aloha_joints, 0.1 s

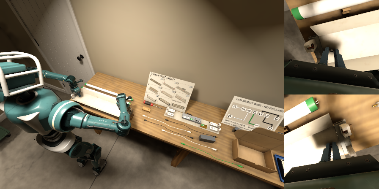R joints 44 69 -62 106 -109 81 44, 396 -359 50, -1 -1 -100, -16 -99 1, 8. L joints 76 42 -99 110 -106 77 46, 394 151 55, -1 0 -100, -42 -91 1, 19. Torso joints 487. Base. Camera -146 -749 1050, 61 24 -76, 38 -92 1
[1.320, 0.727, -1.728, 1.925, -1.853, 1.341, 0.807, 0.17, 0.773, 1.201, -1.077, 1.856, -1.905, 1.408, 0.772, 0.07, 0.487, 0.000, 0.000, 0.000]

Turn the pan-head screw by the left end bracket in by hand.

[1.321, 0.728, -1.728, 1.925, -1.853, 1.341, 0.807, 0.00, 0.773, 1.200, -1.077, 1.857, -1.903, 1.409, 0.773, 0.00, 0.487, 0.000, 0.000, 0.000]
